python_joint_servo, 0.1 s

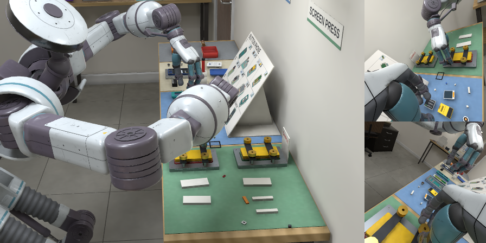R joints -42 136 82 111 126 -56 -47, 624 -9 60, -2 5 -100, -24 97 5, 15, tips 21 39 153, 34 75 155, 8 75 154. L joints 134 77 -76 131 97 -70 15, 570 240 162, -1 0 -100, -74 67 1, 30, tips 22 -33 153, 34 -83 155, 9 -83 154. Torso joints 276. Camera 593 -1417 838, -2 89 -45, 100 1 -2
right.servo_j([-0.742, 2.380, 1.424, 1.929, 2.193, -0.984, -0.822])
right.gripper.move(0.015)
right.move_thumb(0.021, 0.039, 0.153)
right.move_index(0.034, 0.075, 0.155)
right.move_middle(0.008, 0.075, 0.154)
left.servo_j([2.342, 1.338, -1.318, 2.290, 1.698, -1.220, 0.270])
left.gripper.move(0.030)
left.move_thumb(0.022, -0.033, 0.153)
left.move_index(0.034, -0.083, 0.155)
left.move_middle(0.009, -0.083, 0.154)
torso.move(0.276)

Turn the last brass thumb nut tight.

right.servo_j([-0.719, 2.365, 1.399, 1.958, 2.157, -0.931, -0.734])
right.gripper.move(0.000)
right.move_thumb(0.023, 0.059, 0.147)
right.move_index(0.032, 0.063, 0.151)
right.move_middle(0.008, 0.065, 0.150)
left.move_index(0.034, -0.084, 0.154)
left.move_middle(0.009, -0.083, 0.155)
